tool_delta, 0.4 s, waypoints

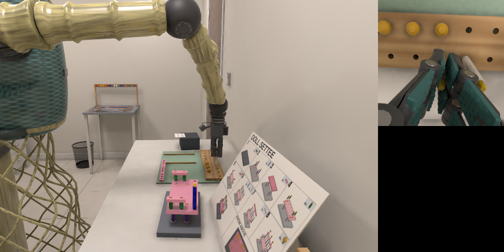R 133 412 1099, 0 100 0, 22 0 97, 5. Base. Camera 493, 0 25 97, 100 0 0

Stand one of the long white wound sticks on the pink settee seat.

R500500497500500500496 B500500500
